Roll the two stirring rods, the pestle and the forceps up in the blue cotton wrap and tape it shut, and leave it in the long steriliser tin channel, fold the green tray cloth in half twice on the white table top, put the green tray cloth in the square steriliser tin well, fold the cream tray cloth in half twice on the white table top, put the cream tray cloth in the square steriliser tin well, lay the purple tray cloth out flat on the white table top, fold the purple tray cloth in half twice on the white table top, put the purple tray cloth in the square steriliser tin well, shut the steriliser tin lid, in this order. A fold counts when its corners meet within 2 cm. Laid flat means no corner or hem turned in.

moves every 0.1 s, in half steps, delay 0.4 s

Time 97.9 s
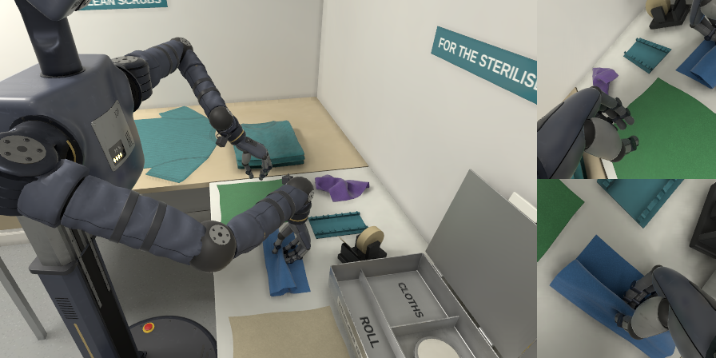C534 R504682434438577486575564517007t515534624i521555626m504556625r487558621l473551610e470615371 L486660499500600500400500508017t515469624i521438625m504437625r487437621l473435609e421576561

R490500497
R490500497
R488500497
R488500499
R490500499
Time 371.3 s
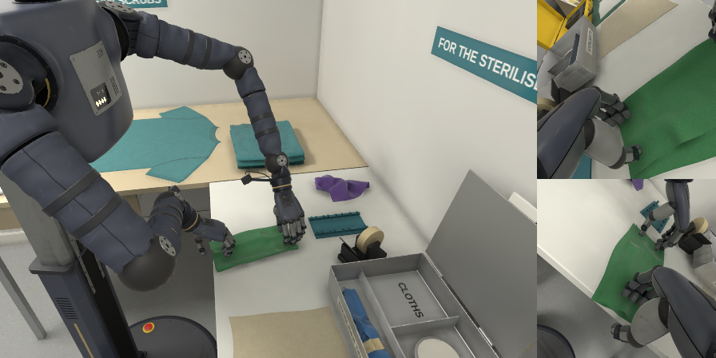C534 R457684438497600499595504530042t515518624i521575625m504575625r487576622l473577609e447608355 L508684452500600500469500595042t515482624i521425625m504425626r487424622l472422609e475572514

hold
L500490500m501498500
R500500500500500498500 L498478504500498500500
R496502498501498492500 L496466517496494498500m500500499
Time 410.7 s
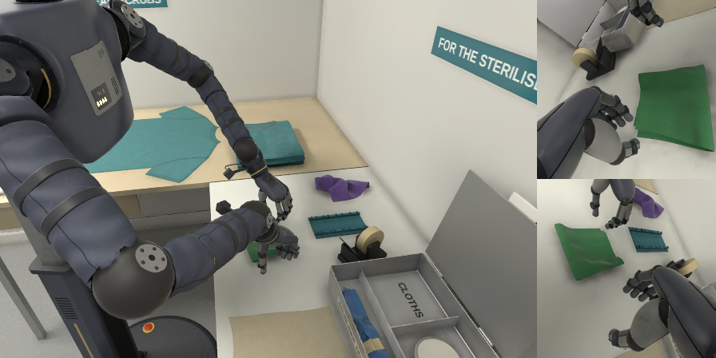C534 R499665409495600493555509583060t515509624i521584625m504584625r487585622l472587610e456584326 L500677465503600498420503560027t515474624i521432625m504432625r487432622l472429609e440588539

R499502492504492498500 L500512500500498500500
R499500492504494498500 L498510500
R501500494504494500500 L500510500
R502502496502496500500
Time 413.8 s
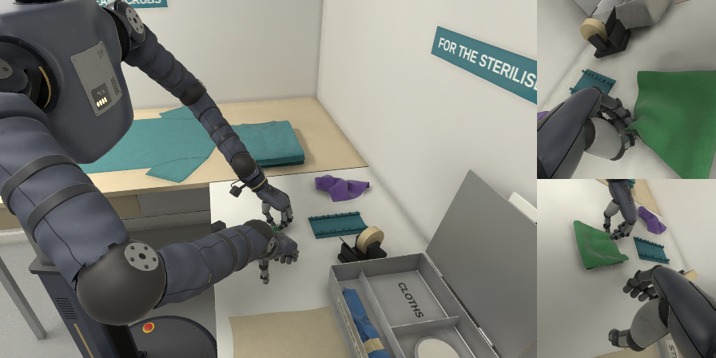C534 R499666404500600500542500591060t515509624i521584625m504584625r487585622l472587610e456579321 L502684465502600499406502535006t515461622i521441624m504439624r487441622l472439609e434600531

Lt500503501
Li500499501
L500498500r500501500l500501500
hold
Lt500501500
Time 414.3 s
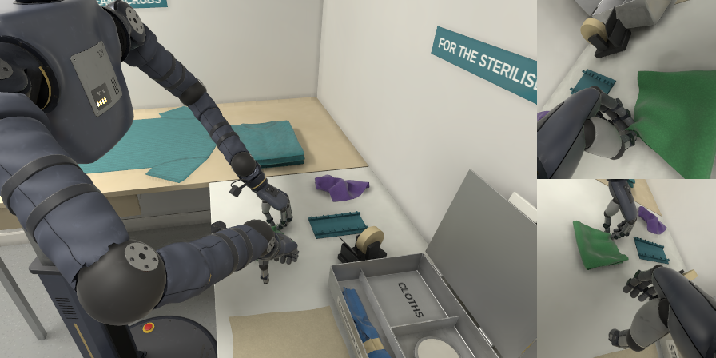C534 R499666404500600500542500591060t515509624i521584625m504584625r487585622l472587610e456579321 L502684465502600500406502535007t515463623i521441625m504439625r487443622l473441609e434600531

hold
L500496500t500507501i500494501m500495501r500493501l499494501
L500492500t500518502i500483501m500484501r500484501l498485502
L500486500t500524501i500478500m500479500r500474500l500475500
L500482498t500520500i500482499m500482499l500480500
L496478498i500490499r500487499l501487498
L492474499m500496500r500494499l501494499
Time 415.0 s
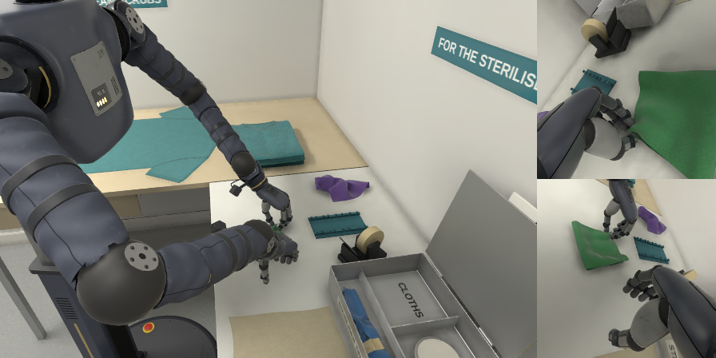C534 R499666404500600500542500591060t515509624i521584625m504584625r487585622l472587610e456579321 L502684465502600500406502535012t515466624i521439625m504439625r487443622l473441609e434600531

L488474499
L488476497l500498500
L492484499
hold
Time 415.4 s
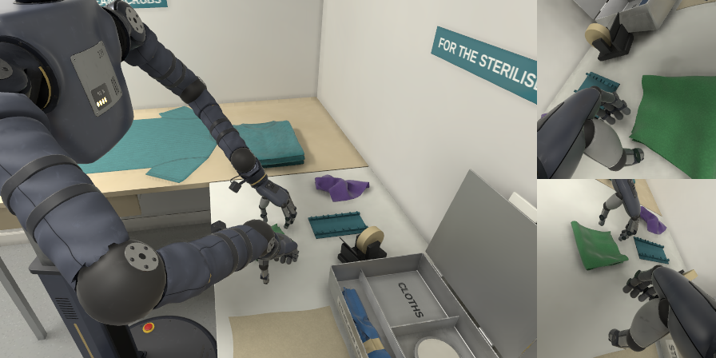C534 R499666404500600500542500591060t515509624i521584625m504584625r487585622l472587610e456579321 L502680465502600500406502535057t515489625i521417625m504417625r487418622l472417610e434598533

L500500500
hold
Lr500502500l500501500
L500500496500496500500t500495500i500503500m500501500
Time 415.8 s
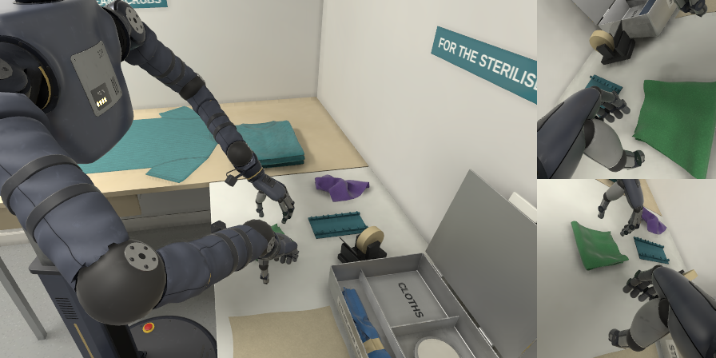C534 R499666404500600500542500591060t515509624i521584625m504584625r487585622l472587610e456579321 L499675464502600500406502535060t515491625i521416625m504416625r487415622l472413609e433597535

L497500492500490500500t500498500i500501500
L497500486498486500500t500496500i500503500m500502500
L496502482500482500500t500501500i500499500m500501500
L494502479500478502500e498522476
L494500479500478500500i500499500
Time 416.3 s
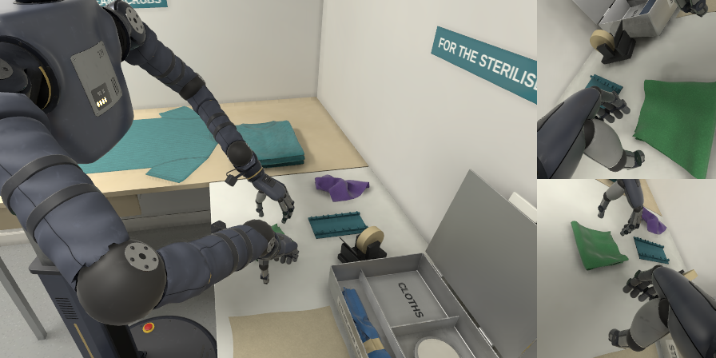C534 R499666404500600500542500591060t515509624i521584625m504584625r487585622l472587610e456579321 L499675464502600500406502534059t515490625i521416625m504416625r487416622l472414609e433597535

L494500479500478500500
L494502479500478500500
L494502481502478500500
L494502481502476500500
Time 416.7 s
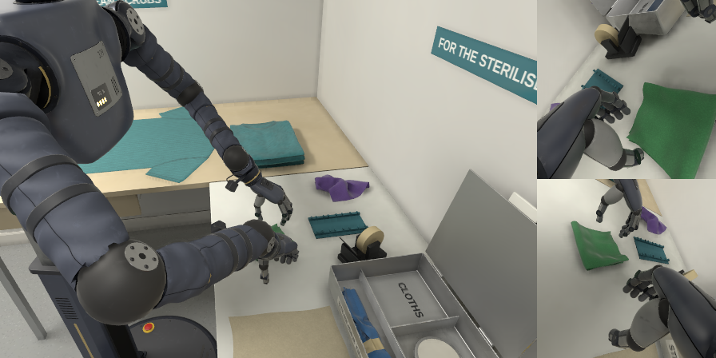C534 R499666404500600500542500591060t515509624i521584625m504584625r487585622l472587610e456579321 L498675461501600499402501521056t515488625i521417625m504417625r487417622l472414609e432601531

L494502479500476500500
L494502479500478500500
L494502481500480500500
L494504483500480500500
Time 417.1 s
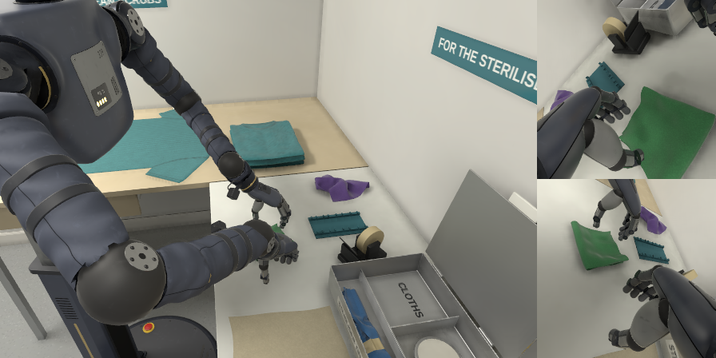C534 R499666404500600500542500591060t515509624i521584625m504584625r487585622l472587610e456579321 L497675456501600500400501504057t515489625i521417625m504417625r487417622l472414609e430607524

L497514488500486500500
L497522492502494500500
L498524496502498500500
L498522498e503500494
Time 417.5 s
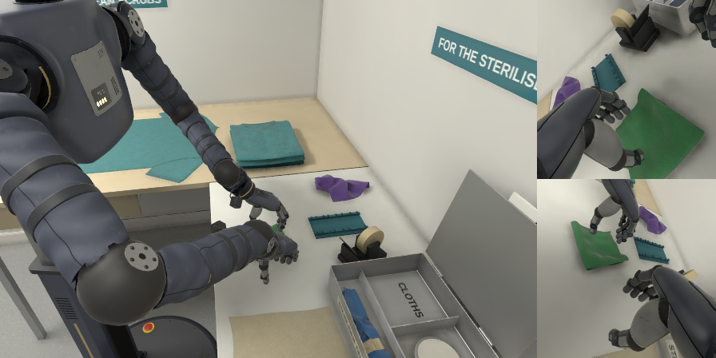C534 R499666404500600500542500591060t515509624i521584625m504584625r487585622l472587610e456579321 L496676452501600500401501487057t515489625i521417625m504417625r487417622l472414609e428612517

L500520502
L502516502
L500510500
hold
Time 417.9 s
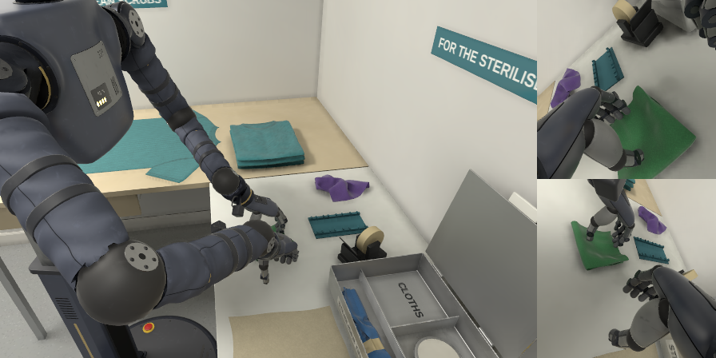C534 R499666404500600500542500591060t515509624i521584625m504584625r487585622l472587610e456579321 L495680450501600501402501480057t515489625i521417625m504417625r487417622l472414609e427615512

hold
L498500500500504500500
L498500498500510500500
L498500498498516500500
